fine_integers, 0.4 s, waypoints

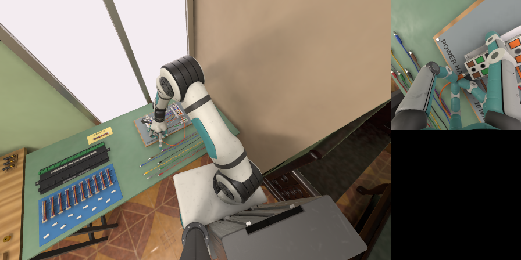R 498 275 29, -22 28 -93, 28 -90 -34, 4, tips 0 -9 132, 89 -30 146, 6 10 133, -6 7 132, -88 -29 145. Base. Camera 8 168 832, 50 -16 -85, -29 -96 0
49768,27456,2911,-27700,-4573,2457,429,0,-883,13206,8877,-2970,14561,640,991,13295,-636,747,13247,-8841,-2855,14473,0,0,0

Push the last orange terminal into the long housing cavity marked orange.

50459,27662,4111,-27703,-4595,2406,0,0,-283,12706,8958,-2893,14483,304,438,12864,-236,247,12747,-8854,-2848,14464,-42,40,0
